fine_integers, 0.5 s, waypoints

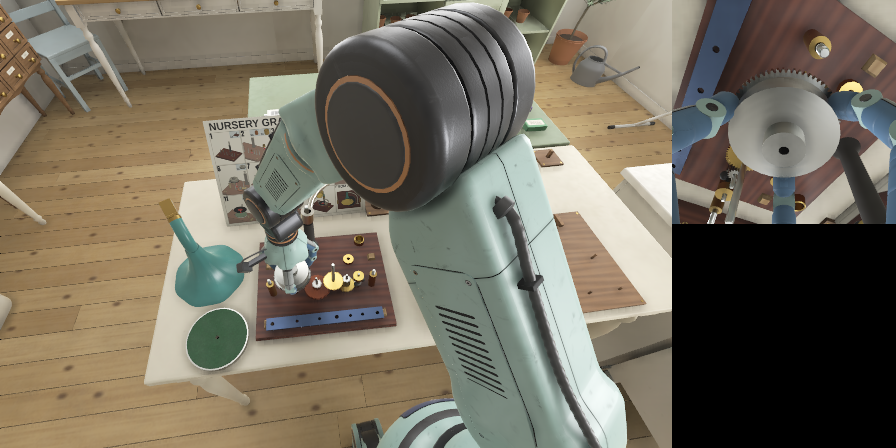R 385 252 119, -1 0 -100, 100 -4 -1, 69, tips 0 -43 147, 37 21 146, -36 21 146. Base. Head -8 54. Camera 43 200 759, 58 -8 -81, -14 -99 0
38518,25183,11900,-22616,-21775,97,6882,0,-4283,14652,3698,2091,14641,-3629,2099,14626,0,0,0,-1417,9426

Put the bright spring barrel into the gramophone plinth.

38480,25181,10755,-22618,-21775,78,5381,0,-2031,14073,1187,411,13742,-1104,441,13724,4,-1,0,-1443,9426
